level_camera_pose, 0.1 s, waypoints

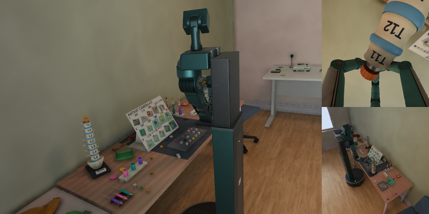R 251 480 1858, -64 6 76, -76 -3 -64, 8, tips 0 -19 136, 7 4 136, -9 5 134. Base. Camera 841, -4 33 94, 99 12 0
R563620714436506576424497436008t500500500i500500500m500500500 B500500500

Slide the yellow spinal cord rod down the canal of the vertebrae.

R563620714436506576424498436045t500484504i523513502m482510504
